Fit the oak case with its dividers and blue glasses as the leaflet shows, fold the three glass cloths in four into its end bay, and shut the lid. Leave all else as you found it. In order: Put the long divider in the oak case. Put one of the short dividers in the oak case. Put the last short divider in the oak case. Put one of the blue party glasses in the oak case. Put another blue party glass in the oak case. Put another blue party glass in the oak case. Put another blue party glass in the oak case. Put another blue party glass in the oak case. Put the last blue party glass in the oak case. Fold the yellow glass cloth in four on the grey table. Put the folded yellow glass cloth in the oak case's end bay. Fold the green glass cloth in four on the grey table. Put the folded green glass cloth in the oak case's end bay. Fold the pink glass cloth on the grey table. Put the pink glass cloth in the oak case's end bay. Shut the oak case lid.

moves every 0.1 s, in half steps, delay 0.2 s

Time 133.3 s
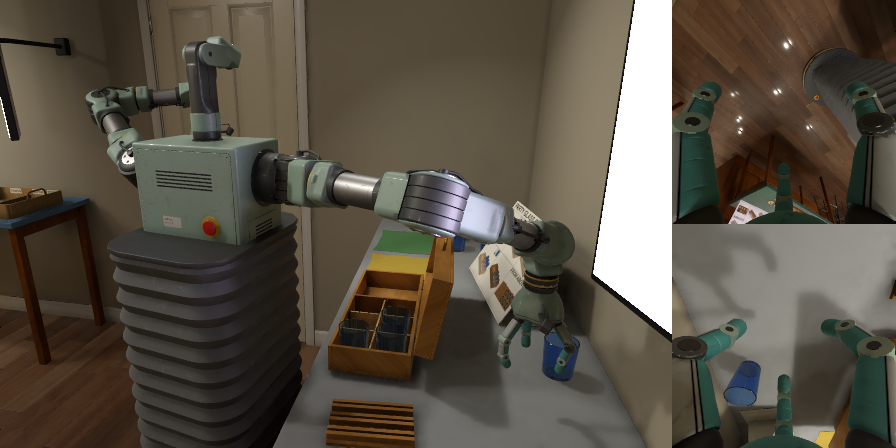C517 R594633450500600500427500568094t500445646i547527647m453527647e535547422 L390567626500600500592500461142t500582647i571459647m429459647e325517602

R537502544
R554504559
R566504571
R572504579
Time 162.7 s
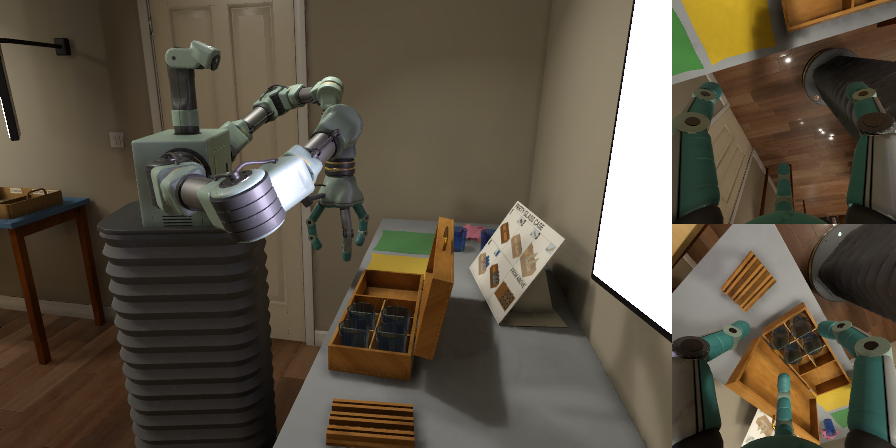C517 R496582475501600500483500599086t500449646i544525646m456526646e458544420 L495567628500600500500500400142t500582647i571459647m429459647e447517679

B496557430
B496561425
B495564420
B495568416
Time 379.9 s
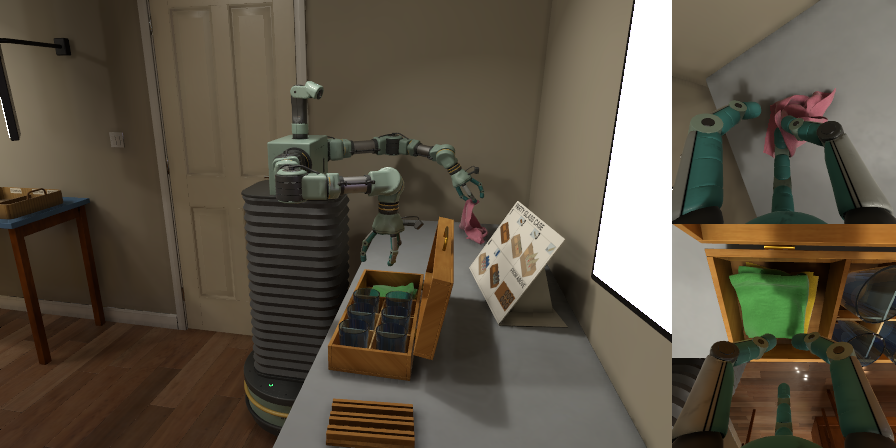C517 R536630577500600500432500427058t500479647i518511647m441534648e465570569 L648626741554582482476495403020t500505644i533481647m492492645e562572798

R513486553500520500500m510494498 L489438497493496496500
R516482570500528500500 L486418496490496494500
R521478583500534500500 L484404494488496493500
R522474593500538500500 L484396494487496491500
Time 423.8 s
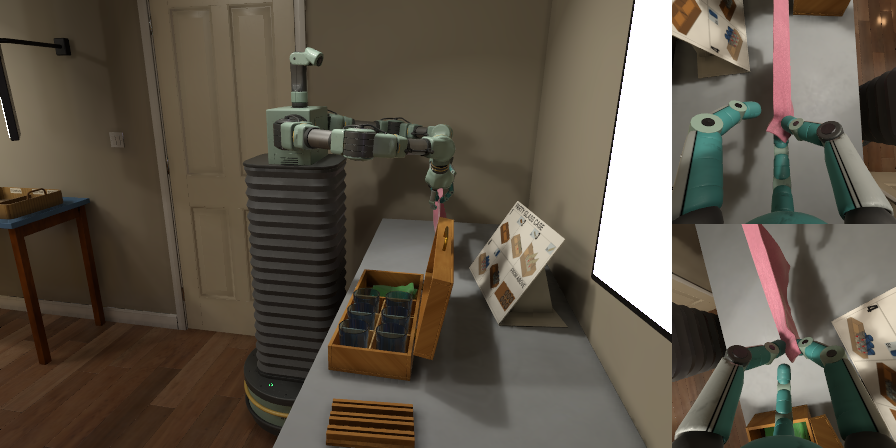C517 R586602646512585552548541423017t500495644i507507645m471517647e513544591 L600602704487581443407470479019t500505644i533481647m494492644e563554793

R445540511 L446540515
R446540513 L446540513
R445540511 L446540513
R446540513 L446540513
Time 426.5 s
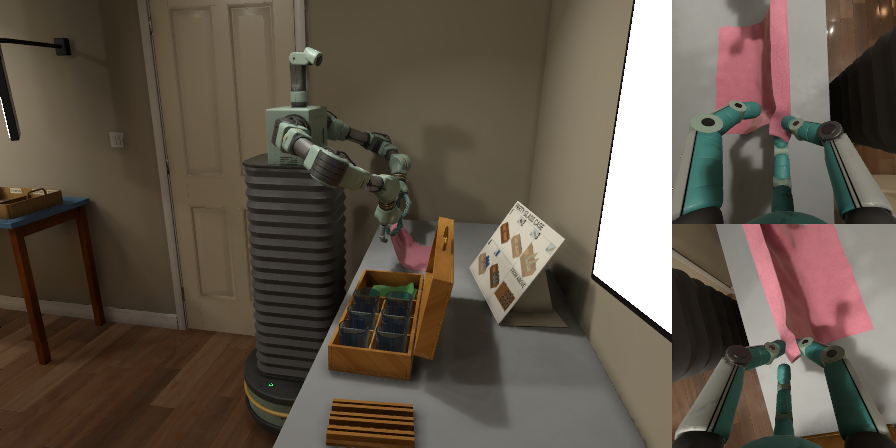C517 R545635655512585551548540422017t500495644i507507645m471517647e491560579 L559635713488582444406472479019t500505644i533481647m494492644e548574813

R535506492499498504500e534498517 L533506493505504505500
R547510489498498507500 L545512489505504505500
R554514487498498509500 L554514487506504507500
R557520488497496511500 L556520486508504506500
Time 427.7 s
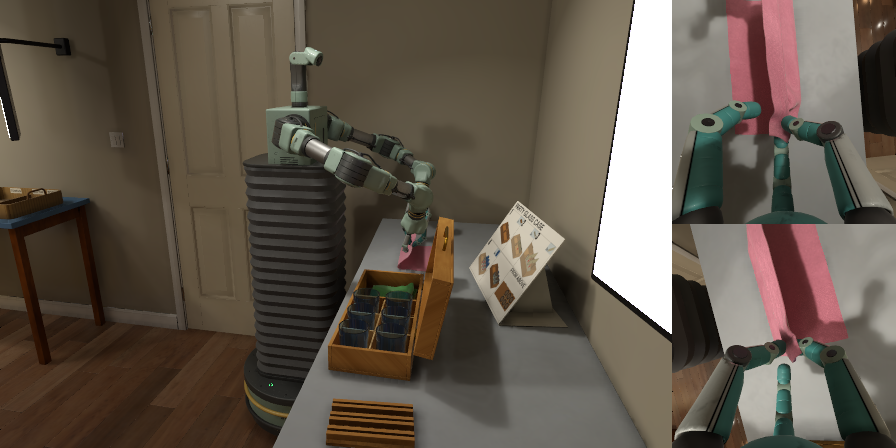C517 R567645650496587548546545423017t500495644i507507645m471517647e512564594 L579645708475585453408464483019t500505644i533481647m494492644e558575792

R535536492494496514500 L535536492510506507500
R531534493495496512500 L531534493508506508500
R527534494495496512500 L527534494508506506500
R522534496495496512500 L522534496508506506500
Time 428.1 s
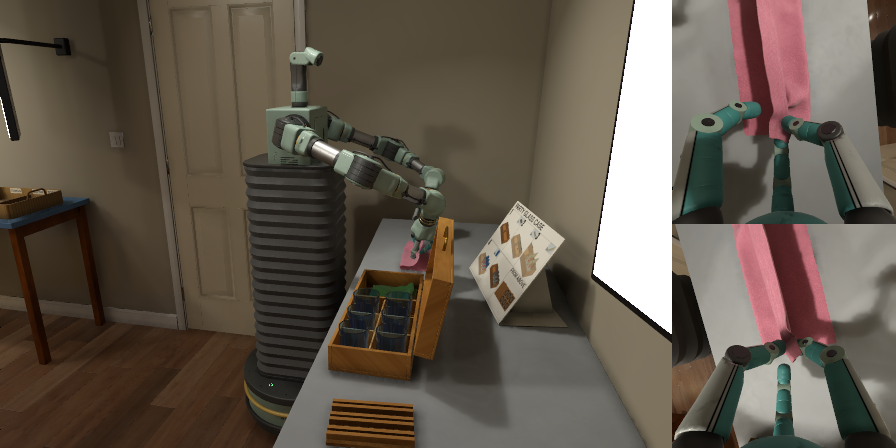C517 R572651649489588546545546423017t500495644i507507645m471517647e518567601 L585651707470586459409461485019t500505644i533481647m494493644e560576783

R518532497494496510500 L518532497507506504500
R514528498496496507500 L512528499507504504500
R510524499496496507500 L508524500505504505500
R506518500 L504518501
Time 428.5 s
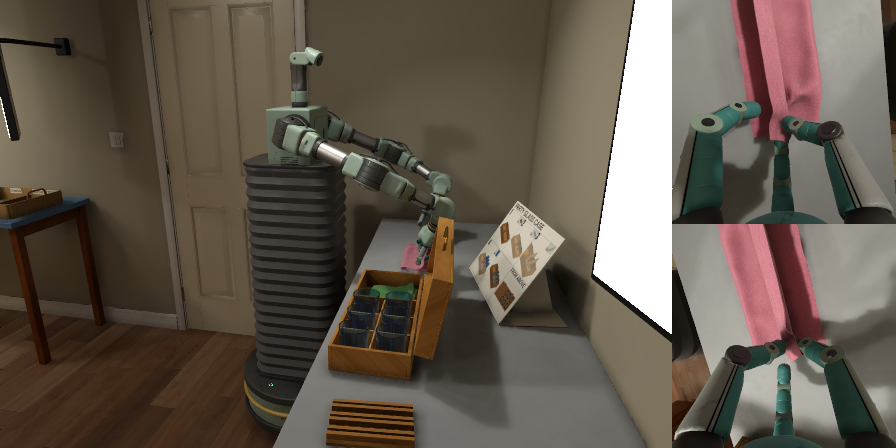C517 R577657648482588544543547423017t500495644i507507645m471517647e526572613 L590657706465586464410458486019t500505644i533481647m494493644e561579769

R502510501 L502512501
hold
L498500501502500499500
hold
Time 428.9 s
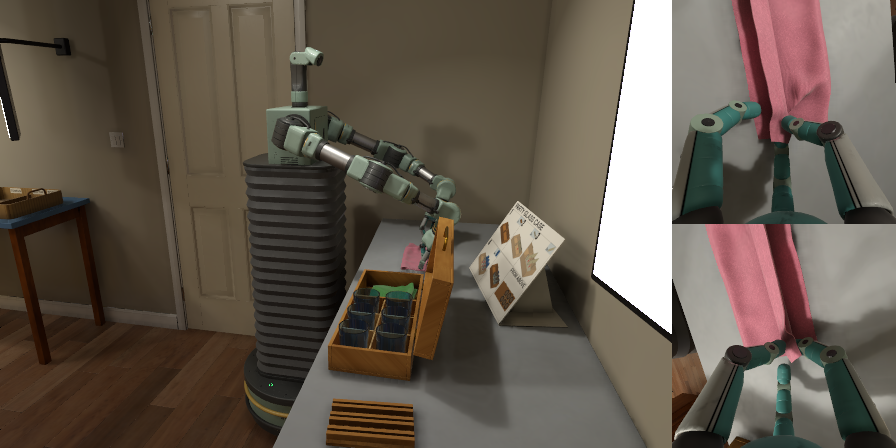C517 R579660647479588542543548423017t500495644i507508645m471517647e528575619 L591661706463586466411456487019t500505644i533481647m494493644e560580764

hold
hold
hold
Rt500477502i516506501m508495500 Lt500524502i490506500m481493503
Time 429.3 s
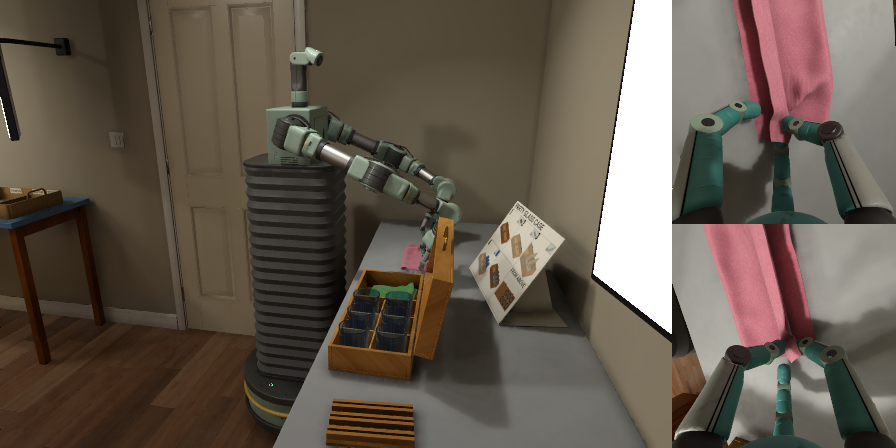C517 R579661647479588542543547423017t500495644i507508645m471517647e529575620 L591661705463586466411456487019t500505644i533481647m494493644e560580762

Rt500469502i522508501m505497500 Lt500530501i491505500m476491502
R496496501t500468501i525510501 Lt500532501m476490502
Rt500490500i510505501 Lt500509501m491496501
Rt500504500i500501501 Lt500496501m501500500
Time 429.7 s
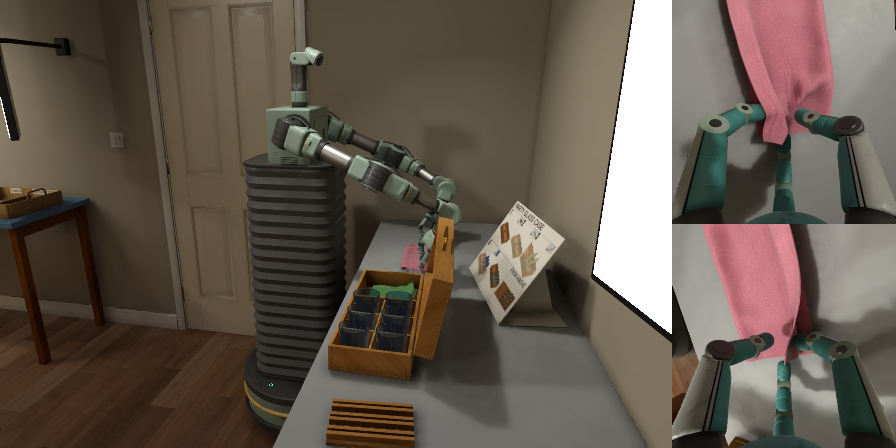C517 R579661647479588542543547423043t500468646i525513646m475514647e529575619 L591661706463587467411456486044t500532646i525486647m474486646e560580762

R494496502
Lt500495500
Rt500502500i498499500
hold
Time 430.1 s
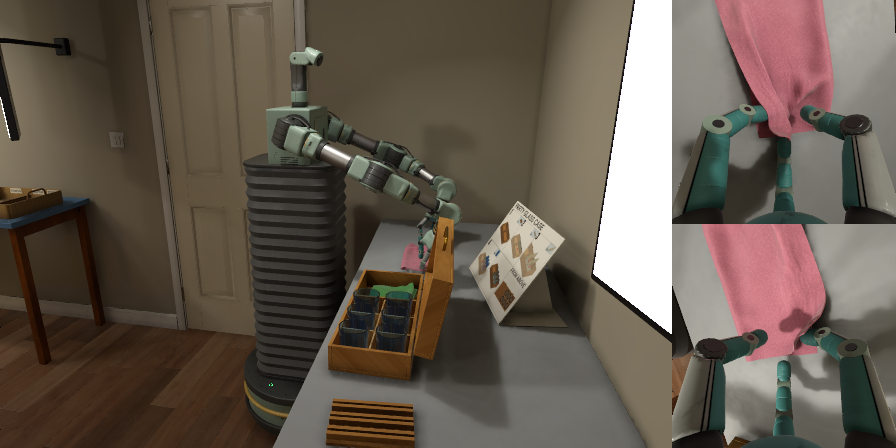C517 R579661647479588542543547423041t500471646i525514647m475514647e529575620 L591661706463587467411456486041t500528647i524486647m475486646e560580762

L496494501m501500500
R496494501
L499494502
R498494501
R499494502 L499494502
hold
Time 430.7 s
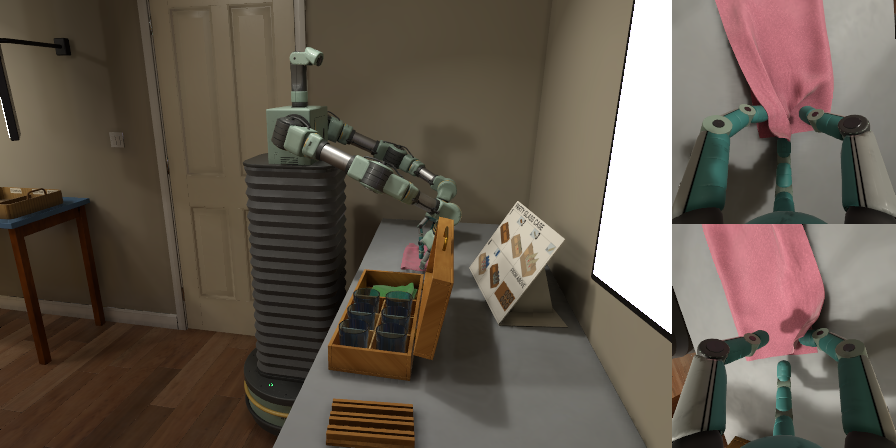C517 R579661647479588542543547423040t500472646i524514647m475514647e529575620 L592661706463587467411456487040t500528647i524486647m476486646e560580762

L496494501
hold
hold
hold
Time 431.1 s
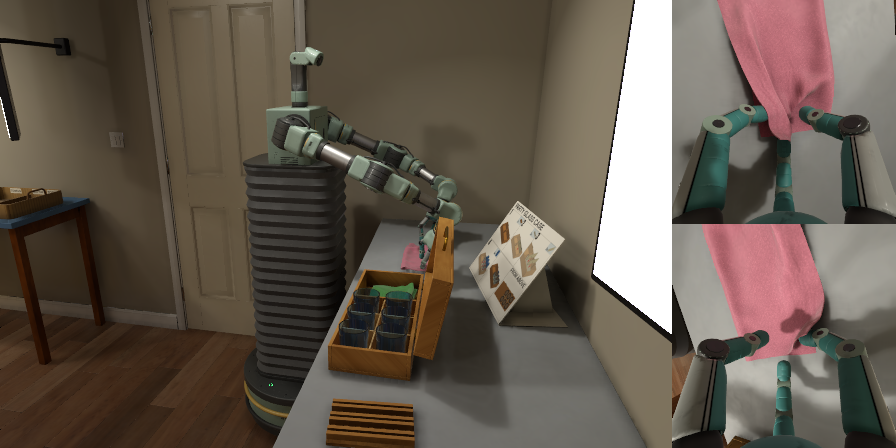C517 R580661647479588542543547423040t500472646i524514647m475514647e529575620 L592661706463587467411456487040t500528647i524486647m476486646e560580762

hold
R492494502 L492494502
hold
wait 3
R496490501t500496500i504502500m496502500 L496492501
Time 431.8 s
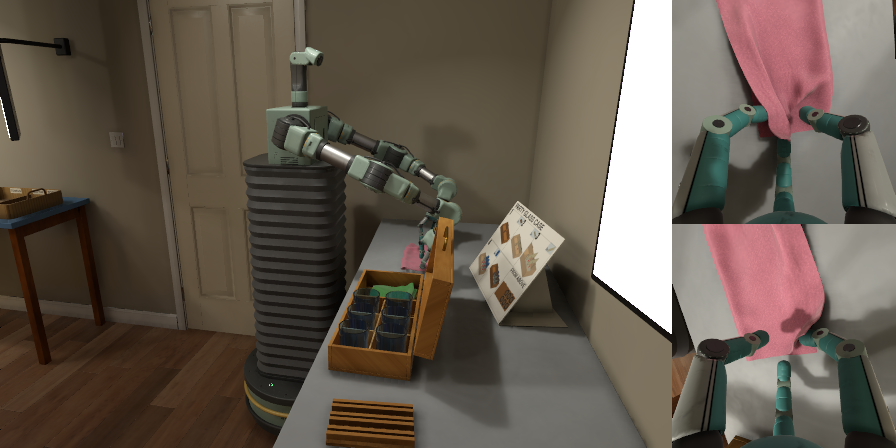C517 R579660647479588542543547423040t500472646i524514647m475514647e529575620 L592660706463587467411456487040t500528647i524486647m476486646e560579762

R498484501t500495500 L498486501
R499474498i504502500 L501474502
R501466498 L503462503
R502458501498504501500 L504454505501496498500
R502454506496508501500 L500448508505492496500
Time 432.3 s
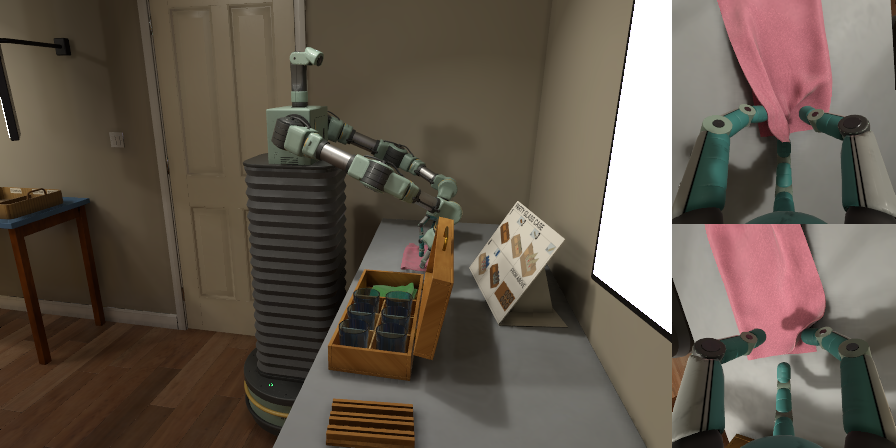C517 R580658647479588542543547423049t500467646i528516647m472516647e529573619 L592659706463587467411456486040t500528647i524486647m476486646e561578763

R497458513490514501500 L492452517509484495500
R493464521485520500500 L486456525515478494500
R490474530483526499500 L480460531518472491500
R488478537481532497500 L474464534520468490500
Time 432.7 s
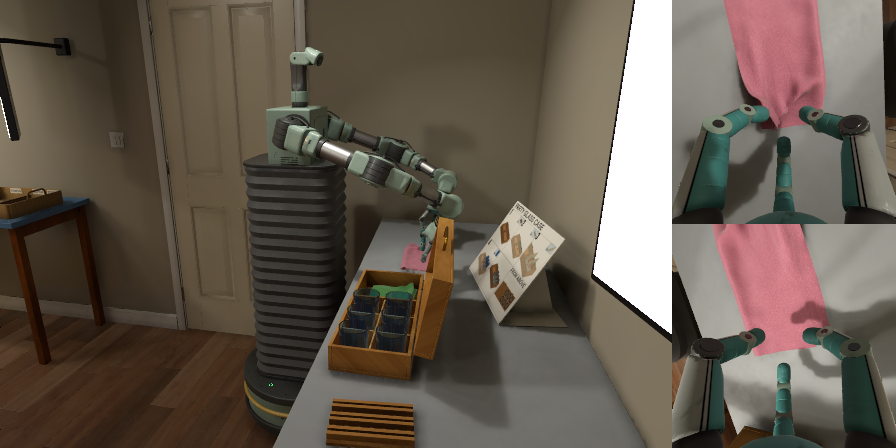C517 R581653647480589541540546421050t500467646i529516647m472516647e529569616 L593652706465588467411458482040t500528647i524486647m476486646e562574768

R484482540479534498500 L473464537520464490500
R485482542479536498500 L471468537522464490500
R485484542479536498500 L471466537522464490500
R485484542479536498500 L471468537522464490500
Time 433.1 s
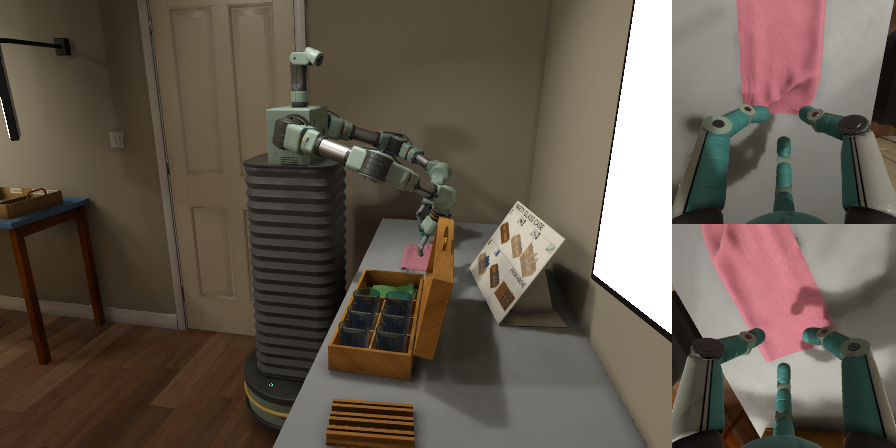C517 R580650652486593534528537411050t500467646i529516647m472516647e527564611 L590647712475593472413465464040t500528647i524486647m476486646e563569781

R485484542479536498500 L473468537522464490500
R485484542479536498500 L473468537522464490500
R487486541477536498500 L472468535524464489500
R487486541477536498500e527470536 L473468537524464489500
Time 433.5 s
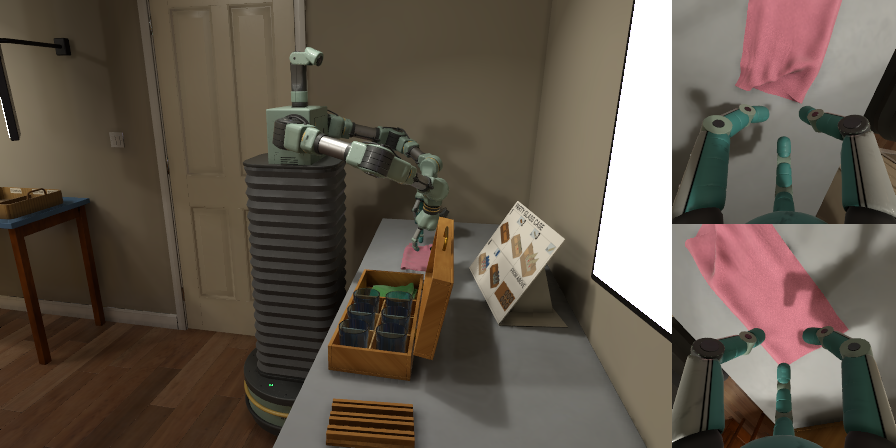C517 R578648659493597524508524403050t500467646i529516647m472516647e528558610 L586642718487597480422477442040t500528647i524486647m476486646e563562790

R486486539477536498500 L472468535524464489500
R486486539479536498500 L473470537523462492500
R486486539479536498500 L473468537521462492500
R486488539481538499500 L471468537517462493500
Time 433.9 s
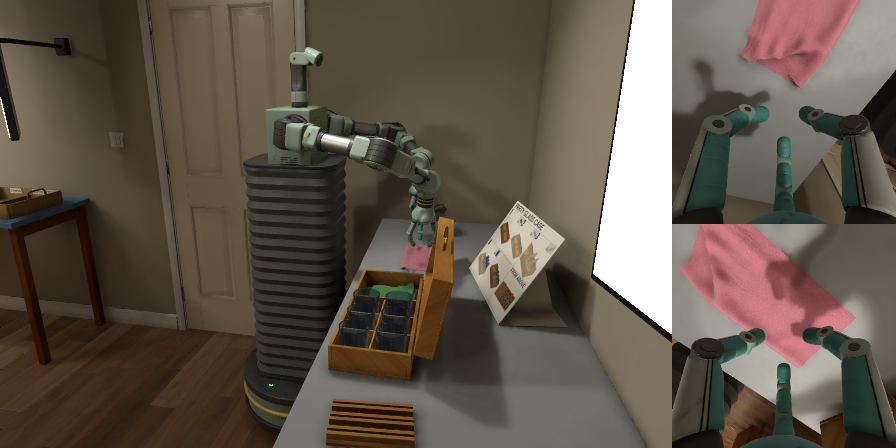C517 R576646665498599512489512401050t500467646i529516647m472516647e532554616 L583637724496599491434490426040t500528647i524486647m476486646e563557793

R488494537484538501500 L472468539511460495500
R489500534488540501500 L470468542508458498500
R490506532492540500500 L470468542504458499500
R492510529496542499500 L470468542502456501500
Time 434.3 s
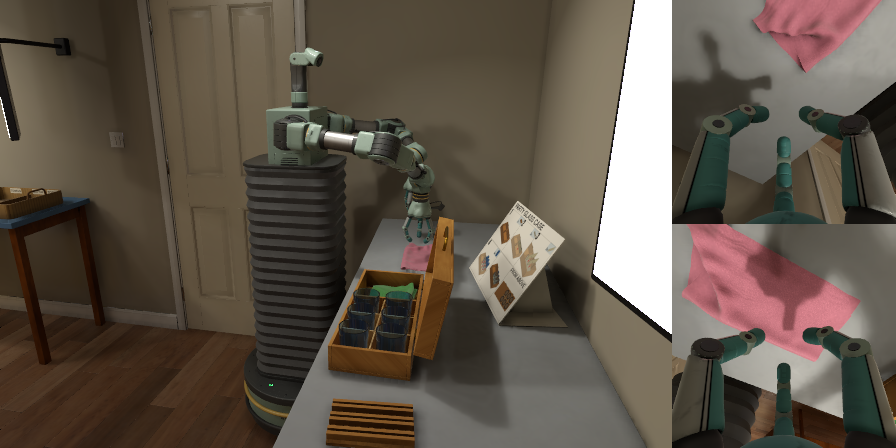C517 R575645671499600502469502405050t500467646i529516647m472516647e536552622 L579633731500600499451499413040t500528647i524486647m476486646e562553797

R492512529499542498500 L470468542500456500500
R493514527500542500500 L470468542500456500500
R493512525500538500500 L472470539500460500500
R494510523500534500500 L474474534500464500500
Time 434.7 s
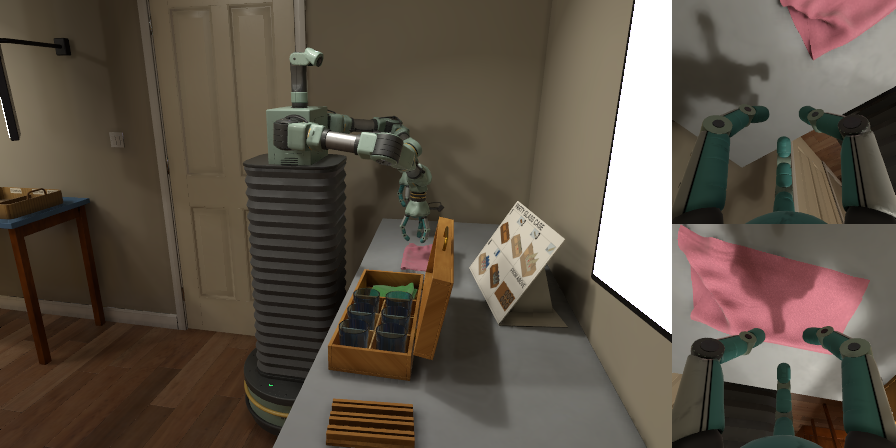C517 R574646675500600500451500413050t500467646i529516647m472516647e537553625 L575629737500600500470500405040t500528647i524486647m476486646e560552803

R494508516500526500500 L480480526500472500500
R495506512500518500500 L485484519501480502500
hold
hold
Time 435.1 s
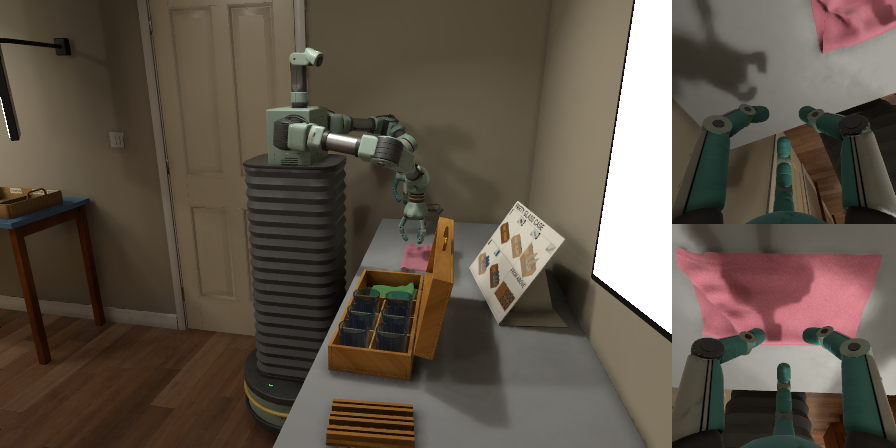C517 R573649679499600500434499425050t500467646i529516647m472516647e538557628 L571625743501600500492500400040t500528647i524486647m476486646e556550810

hold
hold
hold
hold
R499498498 L498498499
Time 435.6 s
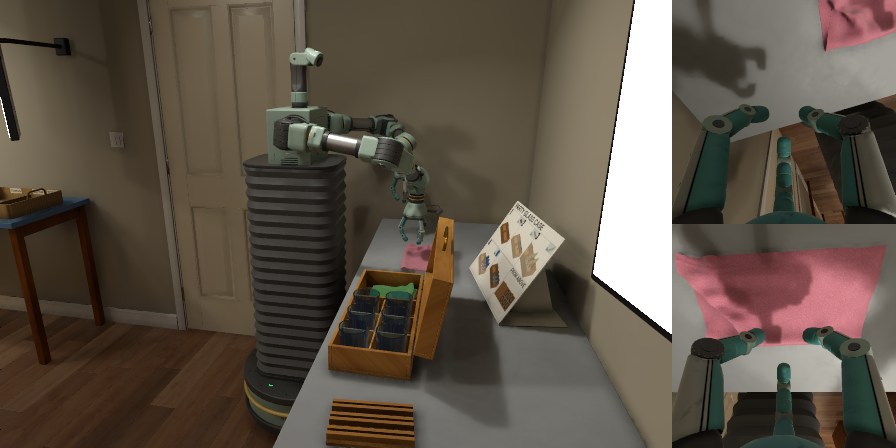C517 R573649680499600500432499427050t500467646i529516647m472516647e538557628 L571624744500600500495500400040t500528647i524486647m476486646e556550811

R499498496 L499498496
hold
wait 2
L498498499
hold
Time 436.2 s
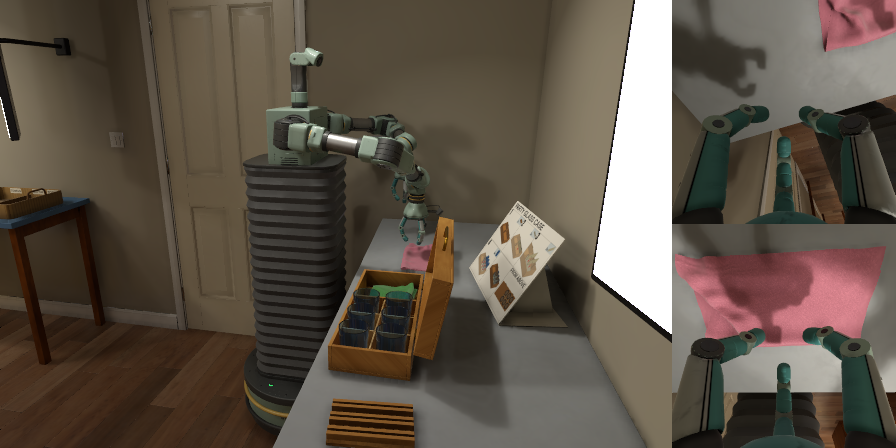C517 R573649679499600500432499427050t500467646i529516647m472516647e538557628 L571624744500600500495500400040t500528647i524486647m476486646e556550811

R498498499
R499502498
R501508498
R501520498501498498500
R503530497
R505538496501496498500
R507540496
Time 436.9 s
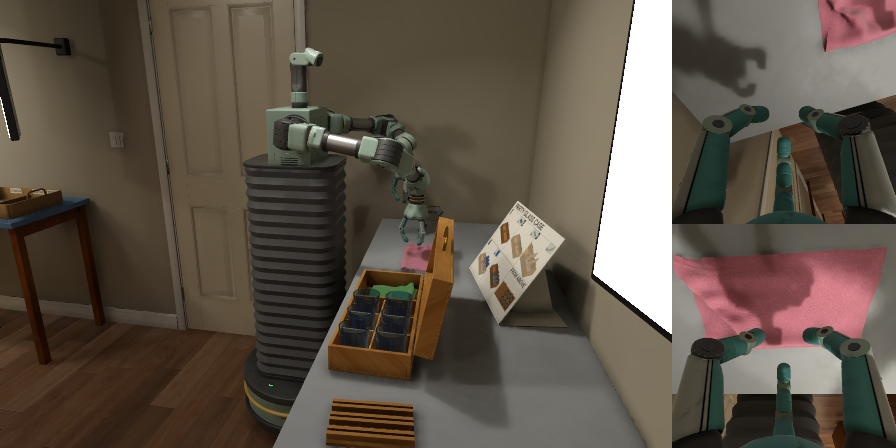C517 R574650679500600500432500426050t500467646i529516647m472516647e538558629 L571624744500600500495500400040t500528647i524486647m476486646e556550811

R505534496
R503524497500498500500
hold
R498504501
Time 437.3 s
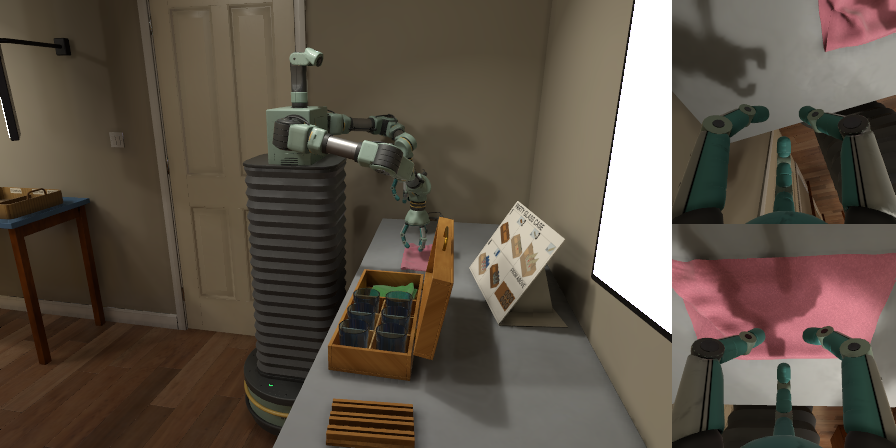C517 R575657679500600500434500425050t500467646i529516647m472516647e537563630 L571624744500600500495500400040t500528647i524486647m476486646e556550811

hold
hold
R498498499
hold
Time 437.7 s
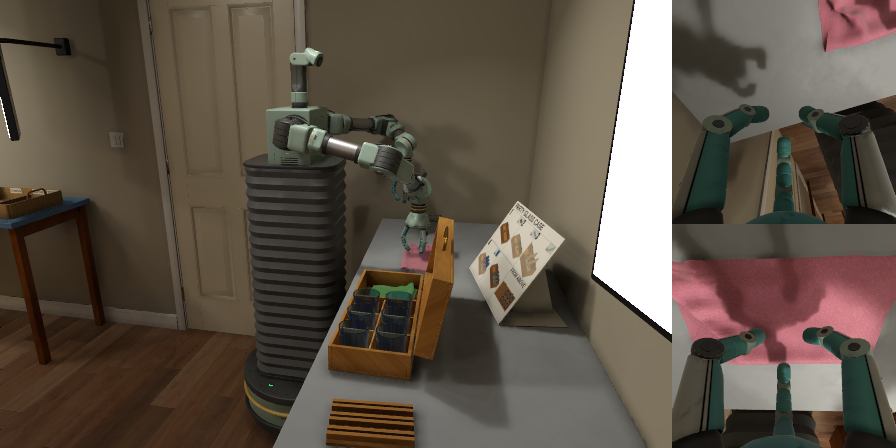C517 R576659679500600500434500425050t500467646i529516647m472516647e537564631 L571624744500600500495500400040t500528647i524486647m476486646e556550811

Rm486509501
Rm482510502
Rm482510501
Rm482510499
Rm483510498
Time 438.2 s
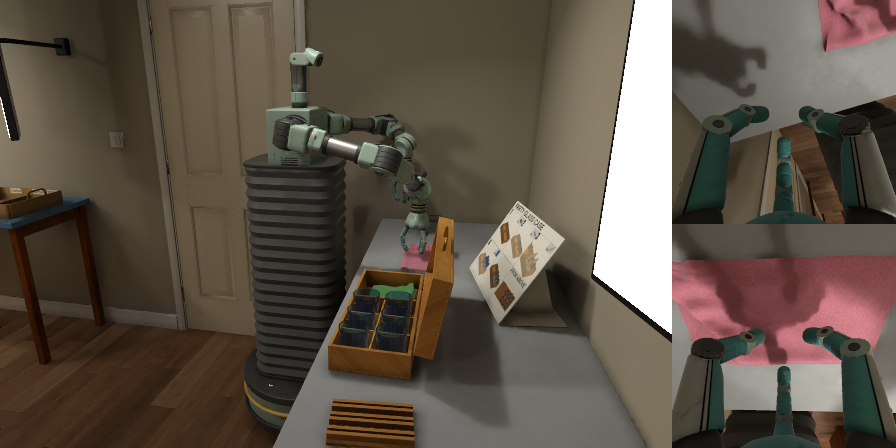C517 R576659679500600500434500425057t500467646i529516647m462522648e537564631 L571624744500600500495500400040t500528647i524486647m476486646e556550811

Rm486508498
Rm490506499
hold
hold
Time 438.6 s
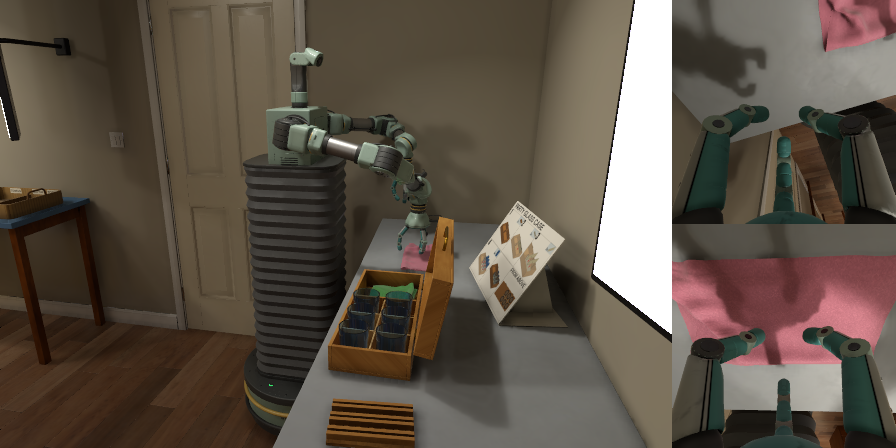C517 R576659679500600500434500425074t500467646i529516647m441534647e537564631 L571624744500600500495500400040t500528647i524486647m476486646e556550811

hold
R498500499
R498504499
R496512499
R496518499
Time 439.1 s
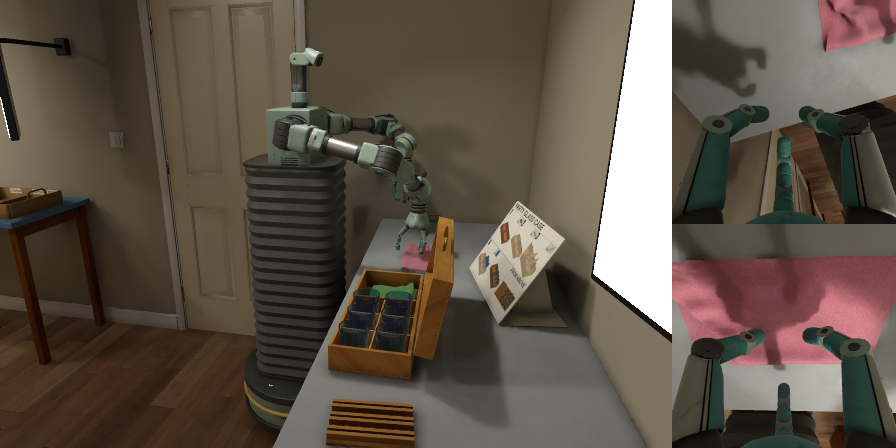C517 R576659679500600500434500425077t500467646i529516647m437536647e537564631 L571624744500600500495500400040t500528647i524486647m476486646e556550811

R495522497
R497524497
R497522497
R498520499
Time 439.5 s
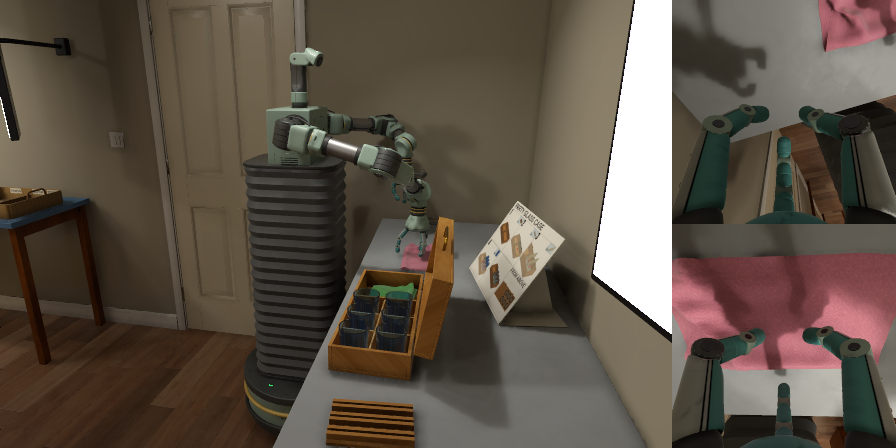C517 R575662679500600500434500425077t500467646i529516647m437536647e537566632 L571624744500600500495500400040t500528647i524486647m476486646e556550811

R498512499
R498508499
hold
hold
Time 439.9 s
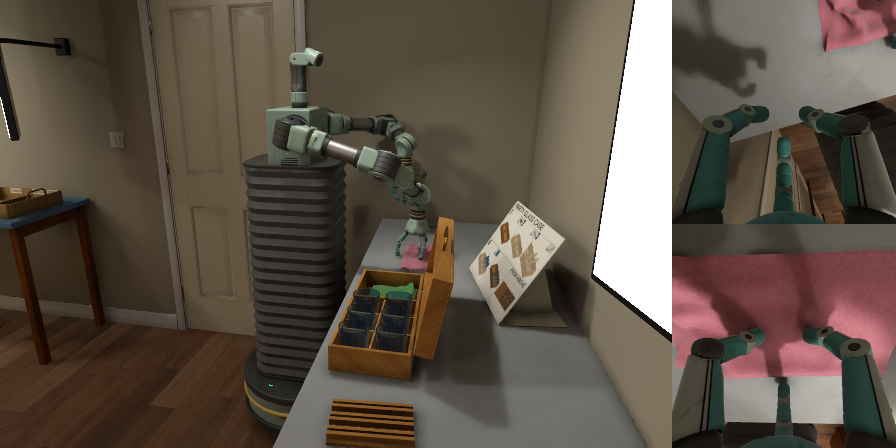C517 R576665679500600500434500425077t500467646i528516647m437536647e537569633 L571624744500600500495500400040t500528647i524486647m476486646e556550811

hold
Rt500514501i492495502
hold
Rt500513500i491494501
Ri490494499
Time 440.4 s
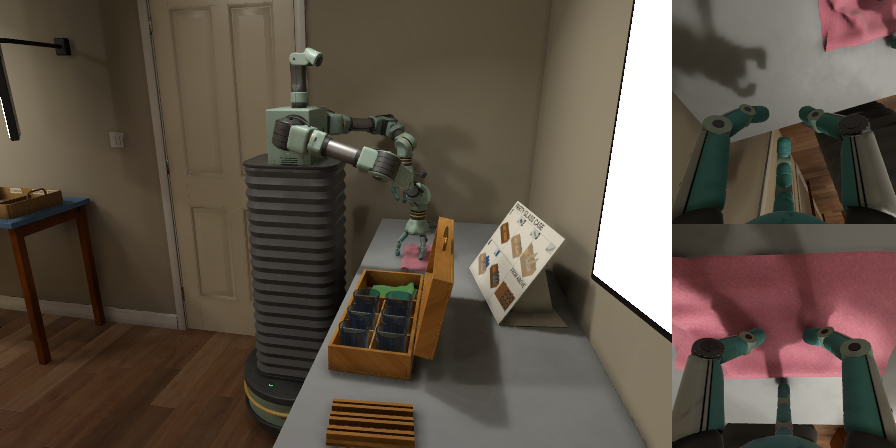C517 R576665679500600500434500425075t500469647i528516647m437536647e537569633 L571624744500600500495500400040t500528647i524486647m476486646e556550811

hold
hold
hold
hold
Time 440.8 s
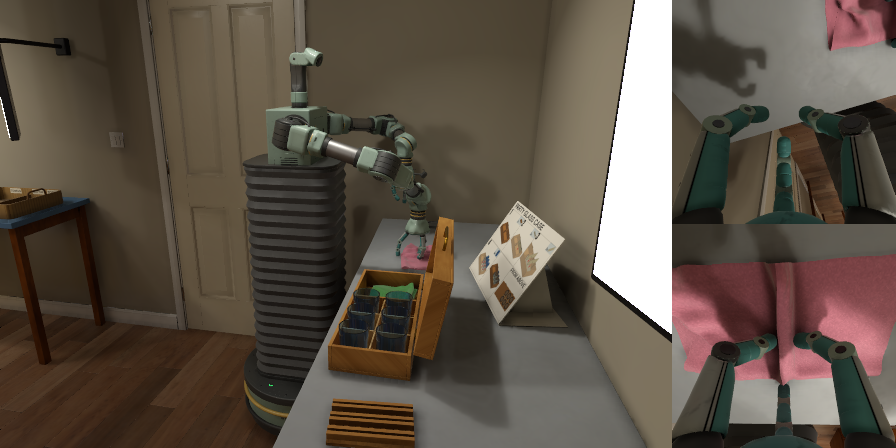C517 R576665679501600500434500425058t500482647i517510647m437536647e537569633 L571624744500600500495500400040t500528647i524486647m476486646e556550811

hold
Rt500518495i486492494
hold
Rt500517494i487492493
Ri490491494
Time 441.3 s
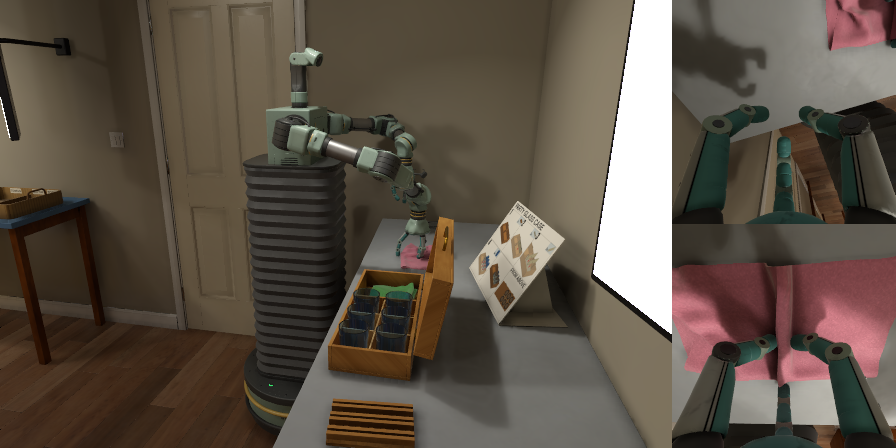C517 R576665679500600500434500425048t500490645i510507645m437536647e536569633 L571624744500600500495500400040t500528647i524486647m476486646e556550811

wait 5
R495496497
R495494497
R495488497
R496482499498500501500
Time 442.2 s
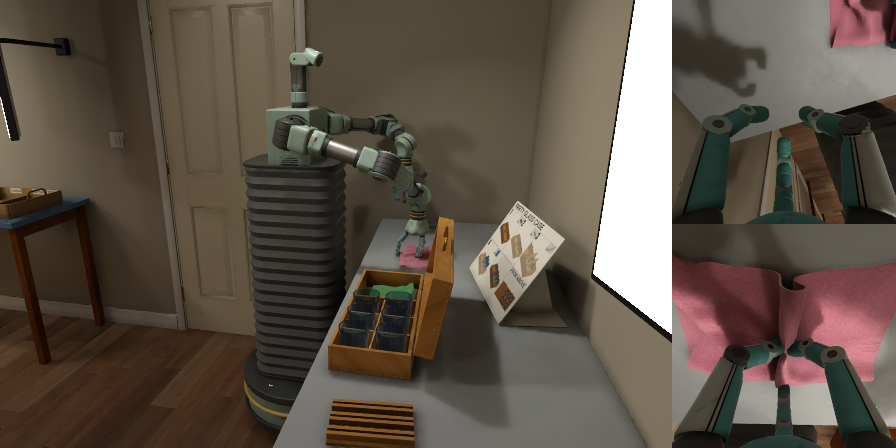C517 R576665679500600500434500425044t500493645i506508644m437536647e536569633 L571624744500600500495500400040t500528647i524486647m476486646e556550811

R496474499
R494468500
R492462500
R491456498
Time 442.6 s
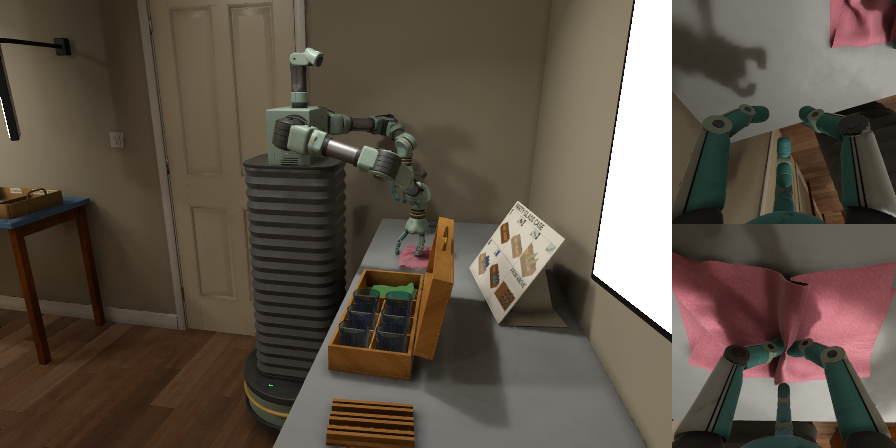C517 R575664679500600500434500425044t500493645i506508644m437536647e537567632 L571624744500600500495500400040t500528647i524486647m476486646e556550811

R491448498
R489440499
R487432499
R485426498
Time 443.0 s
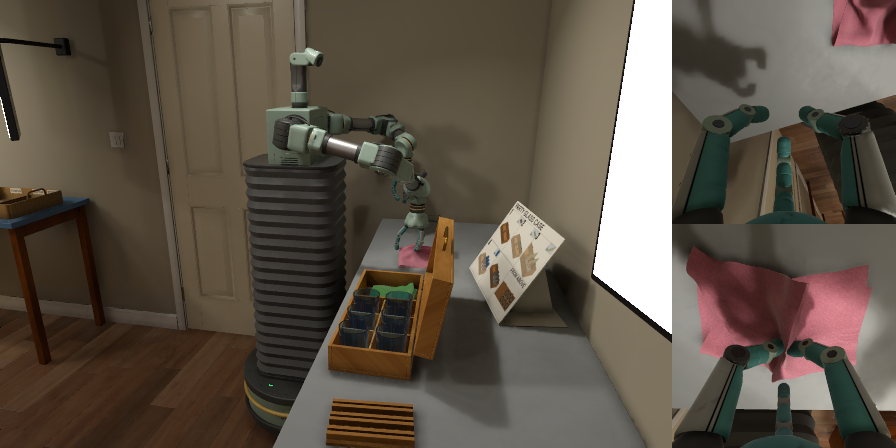C517 R575658679500600499434500425044t500493645i506508644m437536647e537563630 L571624744500600500495500400040t500528647i524486647m476486646e556550811

R484422496
R482424495501502502500
R480426489
R478432481
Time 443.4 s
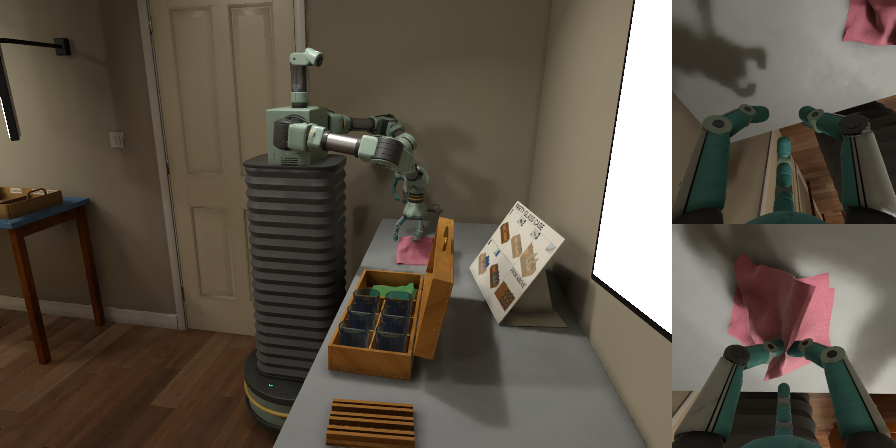C517 R573645679500600499434500425044t500493645i506508644m437536647e537553626 L571624744500600500495500400040t500528647i524486647m476486646e556550811

R475436472500502500500
R471442463
R468446453
R466450447500502500500
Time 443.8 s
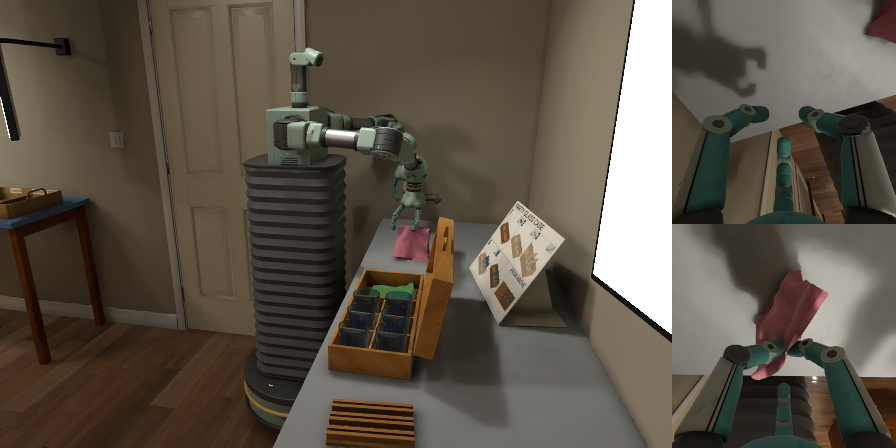C517 R570636677500600500433499425044t500493645i506508644m437536647e536547622 L571624744500600500495500400040t500528647i524486647m476486646e556550811

R467458441
R466464437
R465476429
R464482423
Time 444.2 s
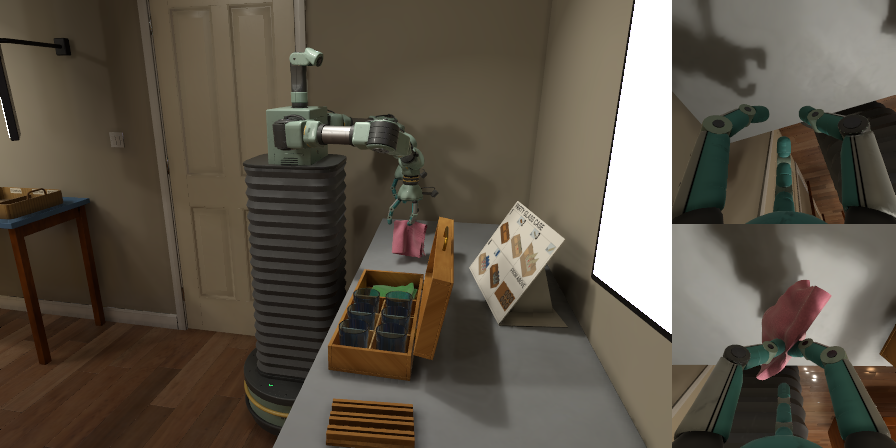C517 R565628669500600500432500426044t500493645i506508644m437536647e532541614 L571624744500600500495500400040t500528647i524486647m476486646e556550811

R465490419
R463492415
R465494414
R465494414
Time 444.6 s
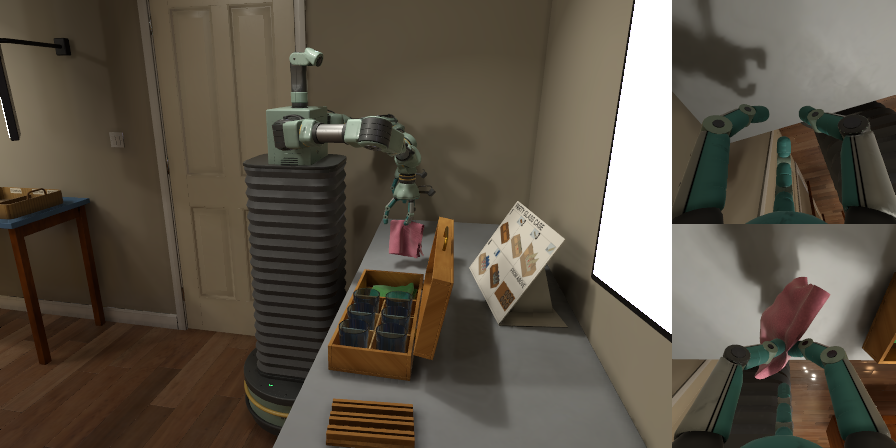C517 R560625656500600500432500426044t500493645i506508644m437536647e522538601 L571624744500600500495500400040t500528647i524486647m476486646e556550811

R463496415
R464496417
R468494422
R470494432
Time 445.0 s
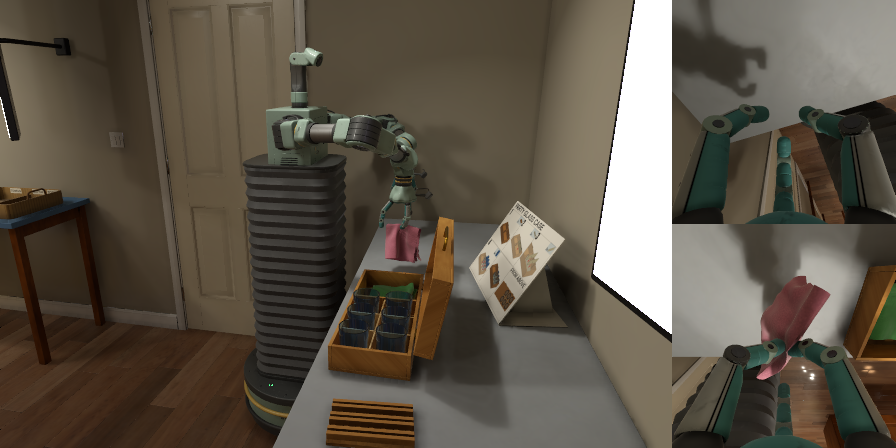C517 R554625642500600500432500426044t500493645i506508644m437536647e513537591 L571624743500600500495500400040t500528647i524486647m476486646e556550811

R477496446
R483496463
R490498480
hold
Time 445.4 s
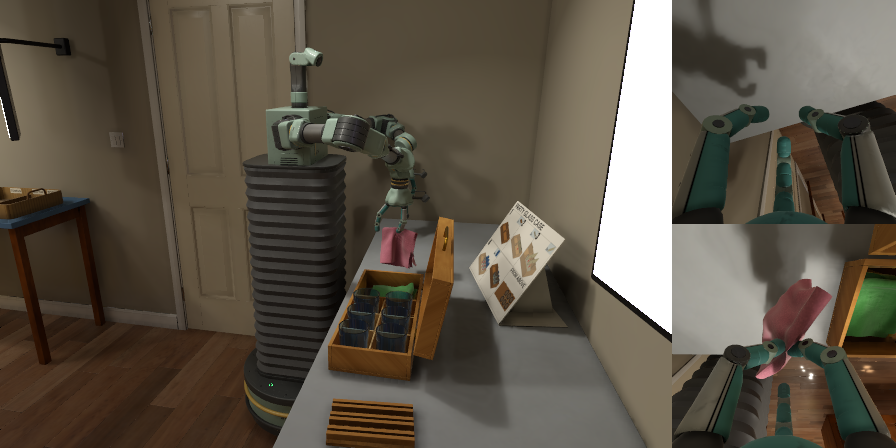C517 R550624632500600500432500426044t500493645i506508644m437536647e505536585 L571624743500600500495500400040t500528647i524486647m476486646e556550811

hold
hold
hold
hold
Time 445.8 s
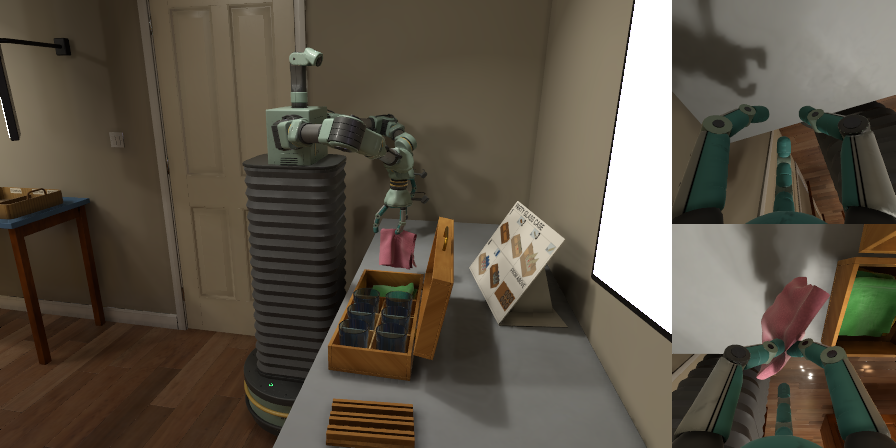C517 R549625630500600500432500426044t500493645i506508644m437536647e504536585 L571624743500600500495500400040t500528647i524486647m476486646e556550811

hold
R499496502
hold
hold
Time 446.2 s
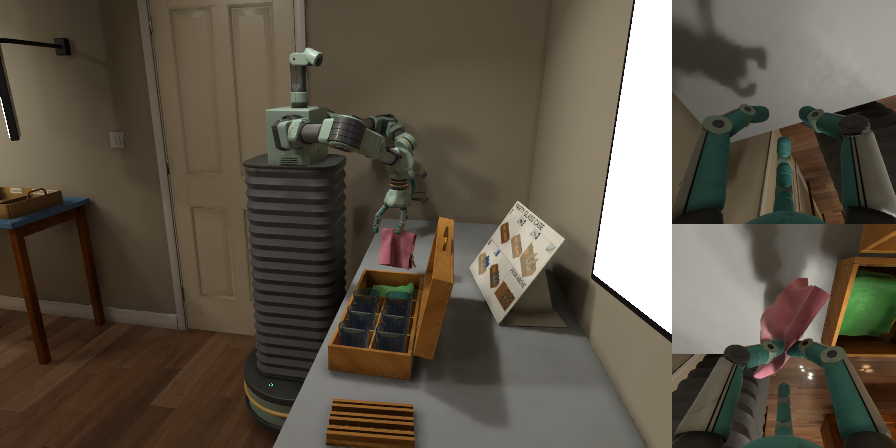C517 R549625630500600500432500426044t500493645i506508644m437536647e504536585 L571624743500600500495500400040t500528647i524486647m476486646e556550811

hold
hold
hold
R496498499500498500500
R495500495500494500500
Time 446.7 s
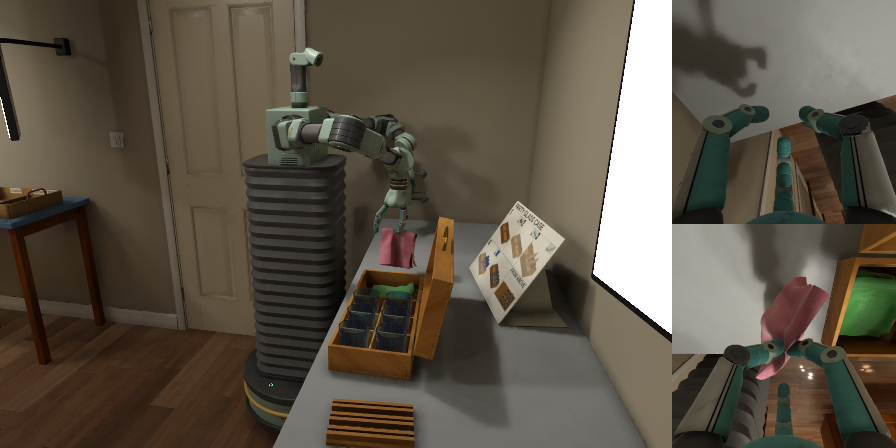C517 R549624630500600500432500426044t500493645i506508644m437536647e504536585 L571624743500600500495500400040t500528647i524486647m476486646e556550811

R492502488500486500500
R492504479500476500500
R490506472500468500500
R488508466500462500500e485494490
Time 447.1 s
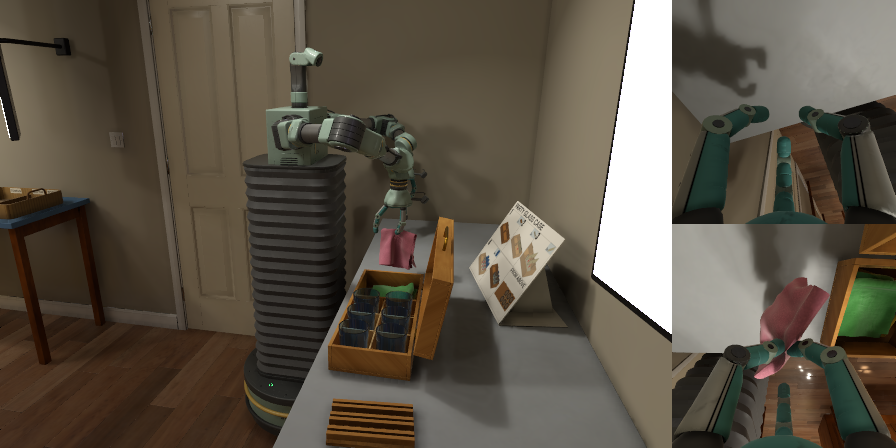C517 R549625629500600500435500424044t500493645i506508644m437536647e503536584 L571624743500600500495500400040t500528647i524486647m476486646e556550811

R487508462500460500500
R487508460499458498500
R488512458499462498500
R487516456500466500500e475514484
